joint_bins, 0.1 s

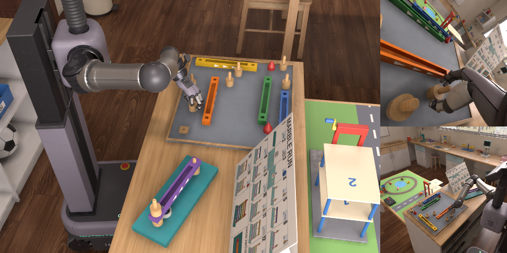R joints 109 30 61 124 -111 -93 141, 426 -71 859, 0 0 -100, 69 -72 0, 43, tips 13 12 105, 20 67 105, 5 67 105, -9 34 56. Torso joints 713. Base. Camera 422 -1283 1961, -1 70 -71, 100 -3 -3

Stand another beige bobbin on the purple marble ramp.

128 128 128 128 128 128 128 137 128 128 128 128 128 128 128 128 128 128 128 128 128 128 128 128
